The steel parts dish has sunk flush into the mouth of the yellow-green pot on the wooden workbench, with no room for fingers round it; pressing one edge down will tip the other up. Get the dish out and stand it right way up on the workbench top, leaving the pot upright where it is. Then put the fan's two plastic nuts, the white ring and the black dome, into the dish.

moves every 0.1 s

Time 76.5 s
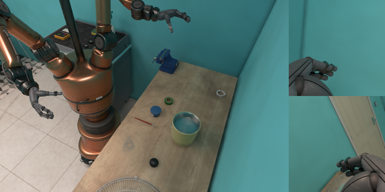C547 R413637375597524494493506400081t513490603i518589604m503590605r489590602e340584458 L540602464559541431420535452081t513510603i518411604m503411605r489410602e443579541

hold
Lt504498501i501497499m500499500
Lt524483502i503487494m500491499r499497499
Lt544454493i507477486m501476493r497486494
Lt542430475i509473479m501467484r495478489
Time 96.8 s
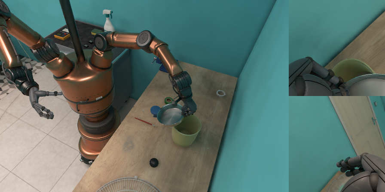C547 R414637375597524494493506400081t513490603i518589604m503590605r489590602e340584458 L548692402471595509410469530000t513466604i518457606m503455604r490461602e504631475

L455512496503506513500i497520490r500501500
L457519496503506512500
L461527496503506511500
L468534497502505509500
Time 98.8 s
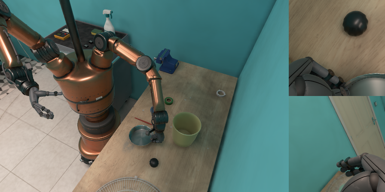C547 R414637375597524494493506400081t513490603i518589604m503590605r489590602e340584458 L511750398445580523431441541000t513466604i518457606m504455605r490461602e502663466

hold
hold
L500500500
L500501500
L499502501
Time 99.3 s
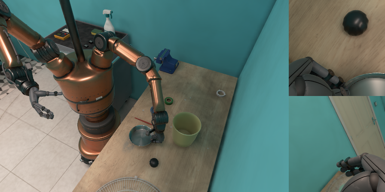C547 R414637375597524494493506400081t513490603i518589604m503590605r489590602e340584458 L512750398445580524431441541000t513466604i518457606m504455605r490461602e502664465

hold
L500501501
hold
L500499500
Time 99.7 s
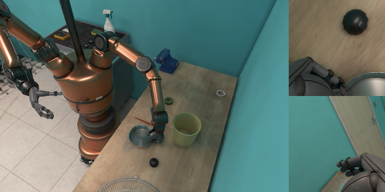C547 R413637375597524494493506400081t513490603i518589604m503590605r489590602e340584458 L511751398445580524431440541000t514467604i518457606m504455605r490462602e502664465

hold
L500500500t503477489i498516492m500502499r500501500
Lt501492497i499506498m500501500r500501500
Lt500501500i500499500m500499500r500499500
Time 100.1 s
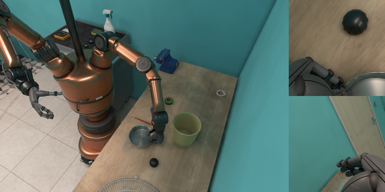C547 R413637375597524494493506400081t513490603i518589604m503590605r489590602e340584458 L511751398445580524431440541000t514468605i518456606m504455605r490462602e501664465

Lt500503500i500497500m500496500r500496500
Lt500504500i500496500m500494500r500494500
Lt500511499i501484499m500488500r500485500
Lt500512499i500481499
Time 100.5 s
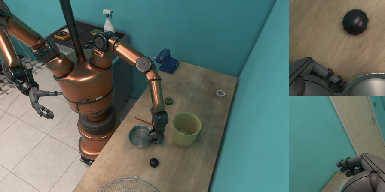C547 R414637375597524494493506400081t513490603i518589604m503590605r489590602e340584458 L511751398445580524431440540015t513476604i518450607m504447605r490452602e501665465

Lt499507500i500486499r500491500
Lt499502500i500496499m499498500r500493500
Lt500499500
hold
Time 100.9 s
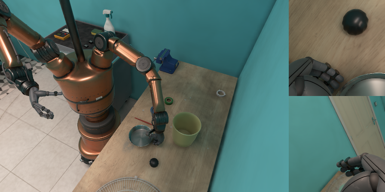C547 R413637375597524494493506400081t513490603i518589604m503590605r489590602e340584458 L511751398445580524431440540025t513480604i518442605m503443605r490443602e501665465

Lt500499500
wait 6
L503488499t500501500i500499500m500498500r500498500
L505476498500500499500t500503500i500498500m500496500r500496500
Re500500500 L504465501500502497500e504470503
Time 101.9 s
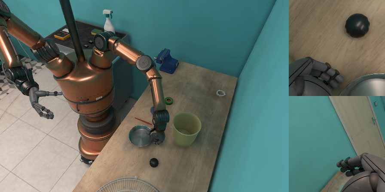C547 R414637375597524494493506400081t513490603i518589604m503590605r489590602e340584458 L513746398445580524430441541027t513480604i518441605m503441605r490441602e502661466

L502460505501504495500t500503500i499497500r500497500
L503462509501507491500
L504469512501510488500t500502500i500498500m500498500r500498500
L505475514502511486500
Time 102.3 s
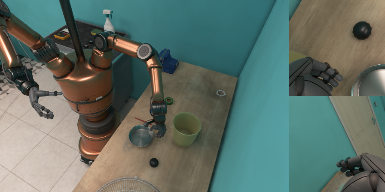C547 R413637375597524494493506400081t513490603i518589604m503590605r489590602e340584458 L514731401459586529428449547032t513483604i517438605m503438605r490437602e504645469

L505477514502511486500t500502500i500498500m500498500
L505478514501511486500r500499500
L506479514501511486500t500502500i500498500m500498500r500498500
L508479515502511486500
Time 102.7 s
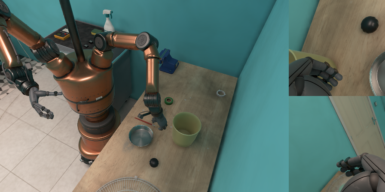C547 R413637375597524494493506400081t513490603i518589604m503590605r489590602e340584458 L518722408483592536427464558036t512485604i518436605m503436605r490436602e503630473

L509478516502511485500t500503500i500498500m500498500r500498500
L512479518501511485500t500502500
L515480520501511486500t500503500i500498500m500498500r500498500
L520480522502511486500
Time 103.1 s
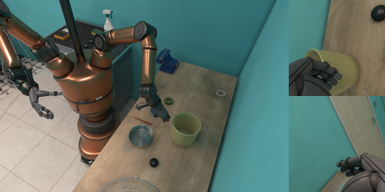C547 R413637375597524494493506400081t513490603i518589604m503590605r489590602e340584458 L524713416510592539431478569040t512487604i518434605m503434605r490434602e500619478

L525481525502510486500t500503500i500497500m500497500r500497500
L532483529501510487500
L537484532501510487500t500503500i500497500m500497500r500497500
L540485533501510487500
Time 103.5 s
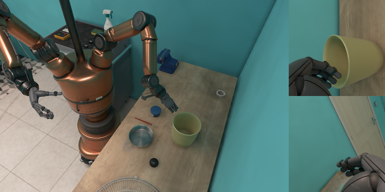C547 R413637375597524494493506400081t513490603i518589604m503590605r489590602e340584458 L538705428535586537440490579046t512490604i518431605m503431605r490431602e499610488

L541485533501509488500t500503500i500497500m500497500r500497500
L541486533501509488500
L540486533502509488500t501503500i500497500m500497500r500497500e504494526
L540486533502509488500
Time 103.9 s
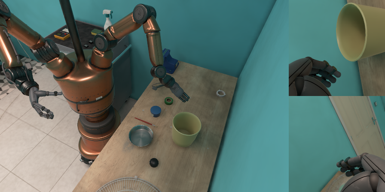C547 R413637375597524494493506400081t513490603i518589604m503590605r489590602e339584458 L556698442555577533450498587052t512493604i518428605m503428605r490428602e500605498

L542486534501508488500t500504500i500497500m500497500r500497500
L541488534501507490500t500503500
L541489535501505491500t500504500i500497500m501497500r500496500
L541489535501503493500t500502500
